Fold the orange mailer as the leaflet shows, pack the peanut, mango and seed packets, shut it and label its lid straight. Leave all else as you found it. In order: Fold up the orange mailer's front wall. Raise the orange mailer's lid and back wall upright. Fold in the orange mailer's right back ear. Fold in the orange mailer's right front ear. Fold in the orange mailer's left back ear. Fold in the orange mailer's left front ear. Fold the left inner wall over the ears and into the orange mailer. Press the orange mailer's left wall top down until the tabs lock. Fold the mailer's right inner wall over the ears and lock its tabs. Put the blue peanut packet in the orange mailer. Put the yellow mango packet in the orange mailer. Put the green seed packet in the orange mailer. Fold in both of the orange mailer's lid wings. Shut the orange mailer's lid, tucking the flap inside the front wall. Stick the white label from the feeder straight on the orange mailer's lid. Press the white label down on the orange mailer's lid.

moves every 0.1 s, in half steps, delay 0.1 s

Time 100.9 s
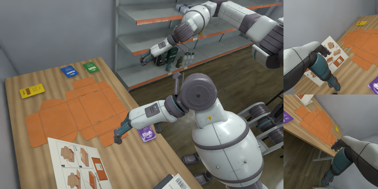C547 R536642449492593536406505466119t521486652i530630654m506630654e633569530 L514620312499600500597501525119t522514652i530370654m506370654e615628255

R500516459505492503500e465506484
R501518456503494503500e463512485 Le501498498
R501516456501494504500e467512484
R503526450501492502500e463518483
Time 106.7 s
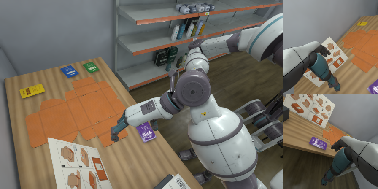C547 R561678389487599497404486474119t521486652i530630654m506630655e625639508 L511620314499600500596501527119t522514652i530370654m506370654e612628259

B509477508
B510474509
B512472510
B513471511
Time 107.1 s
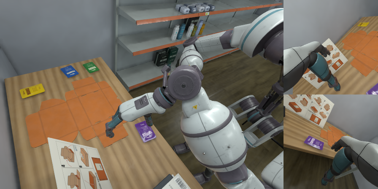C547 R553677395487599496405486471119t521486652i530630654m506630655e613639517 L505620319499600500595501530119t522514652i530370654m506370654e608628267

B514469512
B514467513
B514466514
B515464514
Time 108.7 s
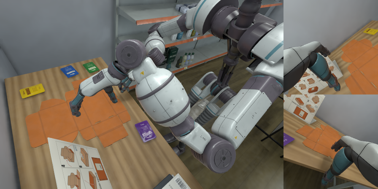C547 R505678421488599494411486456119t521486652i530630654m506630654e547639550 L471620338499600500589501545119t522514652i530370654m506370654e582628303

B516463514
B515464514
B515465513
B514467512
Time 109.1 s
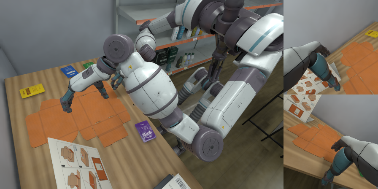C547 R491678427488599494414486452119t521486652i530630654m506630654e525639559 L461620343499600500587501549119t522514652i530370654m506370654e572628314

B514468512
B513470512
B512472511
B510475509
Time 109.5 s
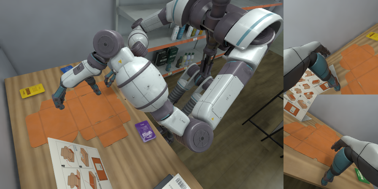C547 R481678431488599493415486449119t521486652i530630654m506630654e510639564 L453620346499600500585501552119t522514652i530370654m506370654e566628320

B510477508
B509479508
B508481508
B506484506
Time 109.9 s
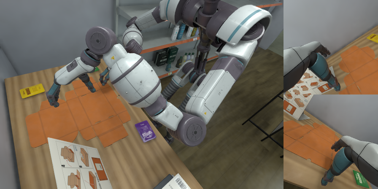C547 R473678433488599493417486447119t521486652i530630654m506630654e499639567 L448620348499600500584501554119t522514652i530370654m506370654e561628325

B505487505
B504489504
B504492503
B503495502
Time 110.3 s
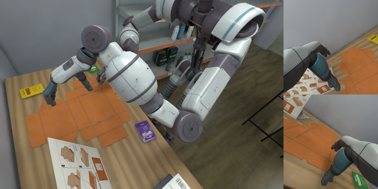C547 R470678435488599493417486446119t521486652i530630654m506630654e494639569 L445620349499600500583501555119t522514652i530370654m506370654e559628327

hold
hold
hold
hold
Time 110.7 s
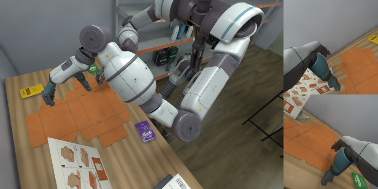C547 R469678435488599493417486445119t521486652i530630654m506630654e493639569 L445620349499600500583501555119t522514652i530370654m506370654e558628328

hold
hold
hold
Ri498500500m500484500
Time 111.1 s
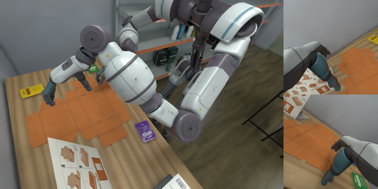C547 R469678435488599493417486445119t521486652i530630654m506630654e493639569 L444620349499600500583501555119t522514652i530370654m506370654e558628328

Ri495500500m500453488
Ri493500499m502433461
Ri494500499m503446443
Rm503475455
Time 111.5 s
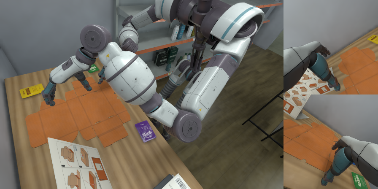C547 R469678435488599493417486445088t521486652i523629653m507560616e493639569 L444620349499600500583501555119t522514652i530370654m506370654e558628328

Rm501494478
Rm500499493
hold
hold
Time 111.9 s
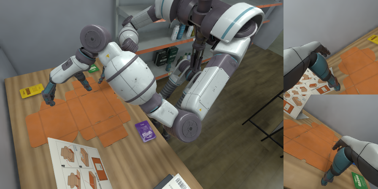C547 R469678435488599493417486445085t521486652i522629653m508554593e493639569 L444620349499600500583501555119t522514652i530370654m506370654e558628328

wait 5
R503504497t500501500i500492502 L496520509500516500500t500499500i500501500m500501500
R509508494t500505501i500488502 L492540517500532500500t500496501i500504501m500505500
R513510493t500508501i500487501 L492552518500540500500t500492501i500507501m500508500
R511508493500498500500t500509501i500489500 L492548518500540500500t500490501i500509501m500510500
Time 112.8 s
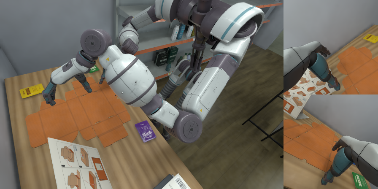C547 R470679434489599493417486445080t522488652i522622654m508554593e493640568 L444625351500600500589501546119t522512652i530372654m506372654e560630328

R511510493t500510500i500490500 L491550521502540499500t500494500i500510500m500511500
R511510493t500510500i500490499 L491550521502540499500t500495500i500504500m500505500
R509510494t500511500i500489493 L491548521500540500500t499495500i500503500m500504500
R507510494t499510500i501490488 L490548519500540500500t500496500i500501500m500501500
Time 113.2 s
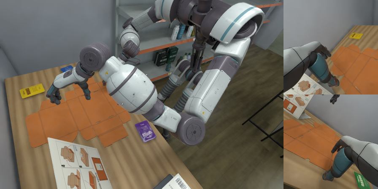C547 R472680433489599493418487445059t522501653i522607654m508554593e494642567 L442635355500600499598500518098t522502653i530384655m506384654e565633327

R505512497t500510497i502491484 L490550519502540499500t500492501i500505500m500503500
R505514497t501510491i501497492 L491550521502540501500t500499500i500501500m500501500
R505514495t502511483i501497493 L491550521502540501500
R503512495t502509484i501498497 L491548521502540499500i500499500
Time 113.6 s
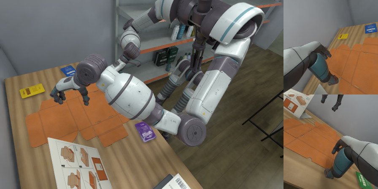C547 R474683432489599493418487445037t523517647i524594638m508554593e496645566 L440647360500600499599500485090t522496654i530386655m506386654e567636328

R501512498t500508498i501494496m500500499 L490548519502538499500
R501514498t499497504i500500499m500500501 L490550519502538499500
R501514498498498501500t500500497i500501500m500500501 L491550521500540500500
R499512498t500503496i500498500m500500499 L493548520500540500500
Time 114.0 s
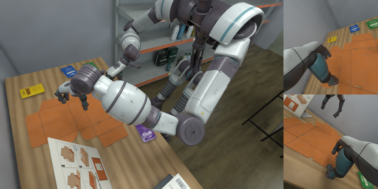C547 R474686431489599493418486445028t523524640i525590634m508554592e497646565 L438656364501600499592499460092t521498653i530386655m506386654e566637329

R498512501500500500500t501500496i500501500m500500499 L490548519502538499500
R498514499t501500497 L491550521502538499500
R498514499m500500501 L491548521500538500500
R498512499 L490548519500540500500
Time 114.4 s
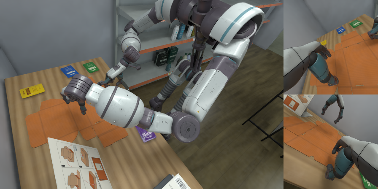C547 R474689431489599492418486444029t524524635i525592635m508554592e498646566 L436666368501600499576499435092t521498653i530386655m506386654e562637333

R498512499 L490552519499540498500
R498512499 L490562519499536498500
R498512499 L493574514500526500500
R499512498e498498501 L498582507500514500500
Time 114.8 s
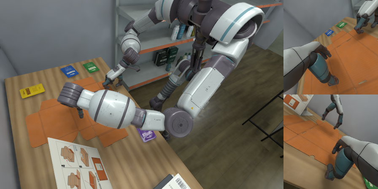C547 R473691430488599492418486444029t524524633i525592635m508554593e499647566 L435678372501600499555498416092t521498653i530386655m506386654e555637338

R499514498 L501554502500506500500
R499512498 L500518500
hold
R500502500
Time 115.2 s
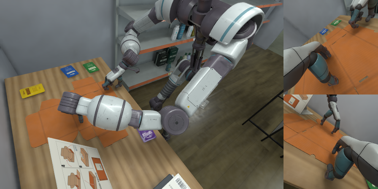C547 R473694430489599492418486444029t524524633i525592635m508554593e499647565 L434689373501600499549498413092t521498653i530386655m506386654e554640341

hold
hold
R496512499 L500514500
R493524498 L500526500
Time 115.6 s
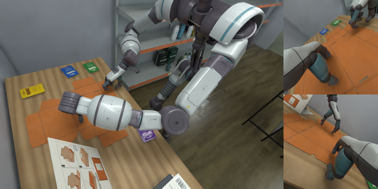C547 R473695430488599492418486444029t524524633i525592635m508554593e499647565 L434690373501600498549498413092t521498653i530386655m506386654e554640342

R493530498 L498532499
R493526496 L497528497
R491518496 L499522498
R490508494 L501520498
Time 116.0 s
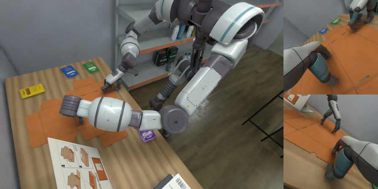C547 R471700429489599492418486444029t524524633i525592635m508554593e500649565 L434694373499600500549500413091t521498653i530386655m506387654e554641343

R488504493 Lm499499501
R486504493
R486502493 Lm499498501
R488502493
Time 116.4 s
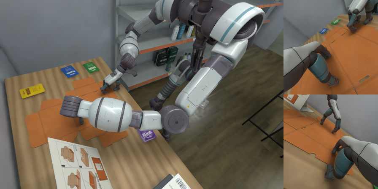C547 R470700428489599493418487444029t525524633i525592635m508554593e499649563 L434694373499600500549501413091t521498653i529386655m506387654e555642343

R488496493
R488490495t499501500 Li501499499
R490482494 Lm499497502
R493470496e485492498
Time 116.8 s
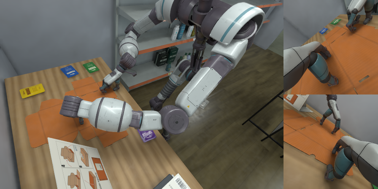C547 R469699428489599493418487444031t524522634i525592635m508554593e499649563 L434694373499600500549501413092t521498653i530386654m506387654e555642343

R492454494t500503499e478488495
R488442493e475486492 Li500500501
R483434490t501503498e474488488 Lm499496502
R480434489e473490482
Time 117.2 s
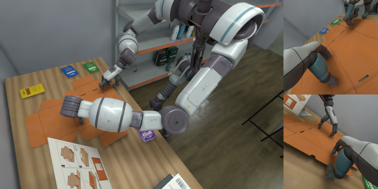C547 R468689427489599492418486444030t523523634i525592635m508554593e495647563 L434694373499600500549501413092t521498653i530385654m505387654e555642343

R477434483e469490477 Lt501500500i500501500m500496502
R475436482
R470438479 Lm500495502
R470440481t500499501
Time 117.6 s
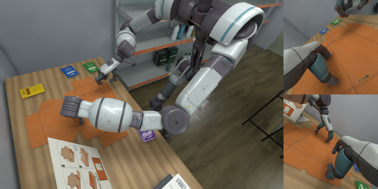C547 R464675424488599492418486444028t524526632i525592635m508554593e490645559 L434693373498600500549501413092t522498653i530386655m506386655e555642343

R468442479
R465446476 Lm500496501
R462448473e463488462
R460452473
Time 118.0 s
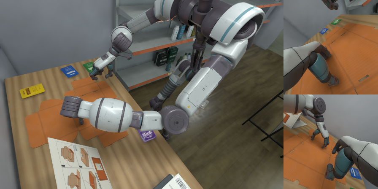C547 R457663420489599492418486444029t524525633i525592635m508554593e483644552 L434693373498600501549501413092t522498653i530386655m506386655e555642343

R458454472 Lt499500500
R463464477 Lm500495501
R496502499
R533544524
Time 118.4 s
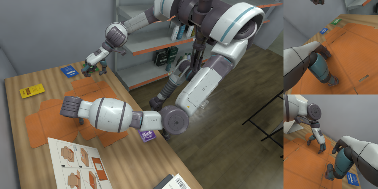C547 R450654415489599492418486444029t524525633i525592635m508554593e476641544 L434694373499600500549501413092t522498653i530386655m506386654e555642343

R553570538 Lt499501500
R551572536
R538566527e534506545 Lt499501500
R530556521e526502535
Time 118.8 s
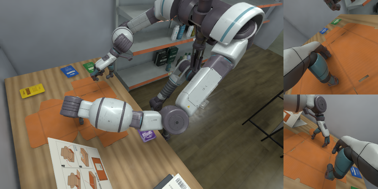C547 R461668422488599492418486444029t524525633i525592635m508554593e484644553 L434694373499600500549501413092t521498653i530386655m506386654e555642343

R525532518
R523512519
R523508517499500502500
R522522515495500505500
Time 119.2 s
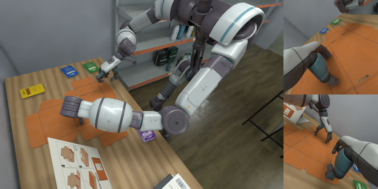C547 R467674426487599491418485444029t524525633i525592635m508554593e490644560 L434694373499600500549501413092t521498653i530386655m506386654e555642343

R521552515489500515500
R519576516485500521500
R511582510487500520500e560514538
R498574499489500515500e542516518
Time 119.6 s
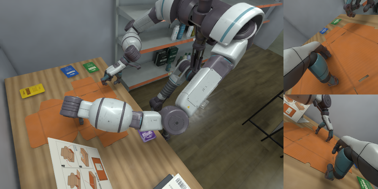C547 R471685429477596484421472446029t524525633i525592635m508554593e498646567 L434694373499600500549501413092t521498653i530386655m506386654e555642343

R479560485492500508500e522518496 Lm500496502
R470550479497500503500
R475528484
hold
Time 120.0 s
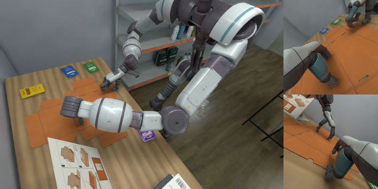C547 R467697426472594481422466447029t524525633i525592635m508554593e504649567 L434693373498600500549501413092t521499653i530386655m506386655e555642343

Lt500499500
hold
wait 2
R498502499
R496504499
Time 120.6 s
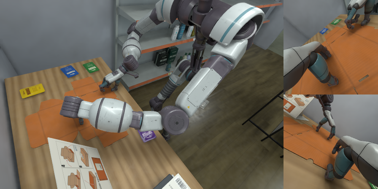C547 R466697426472594481422466447029t524525633i525592635m508554593e504650567 L434693373498600501549501413092t521499653i530386655m506386655e555642343

hold
R498502499
Lt501499500
Lm499495501
R501498502505500495500
R504490507511498485500
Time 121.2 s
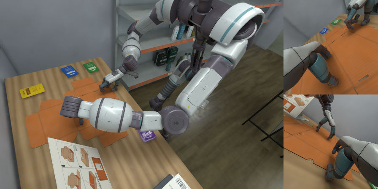C547 R466697426472594481422466447029t524525633i525592635m508554593e503650566 L434693373498600500549501413092t521498653i530386655m506386655e555642343

R512490513515498478500
R519504518516498475500
R518520514514500482500 Lm500496501
R505532505508500490500
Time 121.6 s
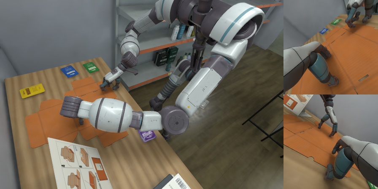C547 R469696429485598489419481444029t524525633i525592635m508554593e499647566 L434694373499600500549501413092t521498653i530386655m506386654e555642343

R495530497
R490516492e497500495
R488508493e494498493
R486508493e497502495
